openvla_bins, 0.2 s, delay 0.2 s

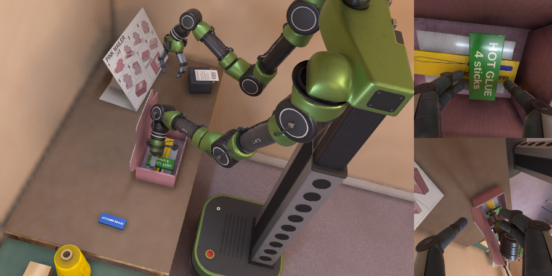R -149 -278 1583, -11 91 41, 88 28 -39, 55, tips 0 -36 145, 12 36 146, -12 36 147. L -213 93 1577, -14 59 79, -19 77 -61, 69, tips 0 46 146, 12 -41 146, -12 -40 146. Base. Camera 1372, 14 -60 -79

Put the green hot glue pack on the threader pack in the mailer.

128 128 128 128 128 128 112 128 128 128 128 128 128 128 128 128 131 118 115 130 126 130 135 128 126 128 128 128 128 128 128 128 128 128 128
